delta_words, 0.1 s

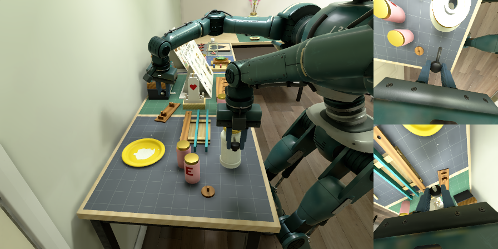R -116 375 832, -6 95 30, -95 -15 29, 26. L 118 390 484, -1 100 -1, 99 1 -13, 26. Base. Camera 1316, -3 54 84, 100 5 0

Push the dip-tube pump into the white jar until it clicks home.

R right 12 up 43 near 33 tipnear 9 ccw 3 tipright 1 close 26 L right 8 up 10 away 2 tipaway 0 close 26 B500500500
